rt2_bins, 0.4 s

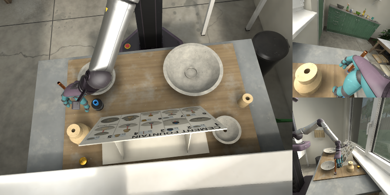R 619 -282 97, 28 -11 -95, -37 -93 0, 64, tips 15 8 124, 24 86 125, 7 87 125, -10 40 66, -22 39 60. Base. Camera 876 31 871, -34 -5 -94, 2 100 -6

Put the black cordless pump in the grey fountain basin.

0 109 162 120 132 137 147 85 128 128 128 128 128 128 128 128 128 128 128 128 128 128 128 128 128 128
